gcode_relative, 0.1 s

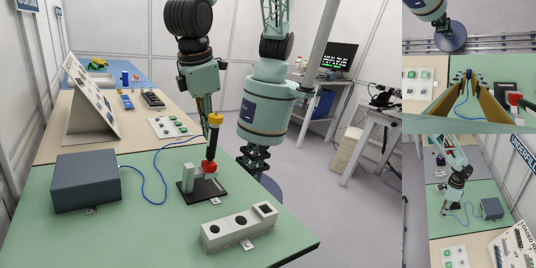R 574 354 107, -33 -11 -94, 12 98 -15, 14. Camera 897 906 394, -43 -80 -42, -90 43 10

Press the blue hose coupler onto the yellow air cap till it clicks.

G91 G1 X2.4 Y5.5 Z15.6 A-3.1 B-4.6 C-1.6 S0.0
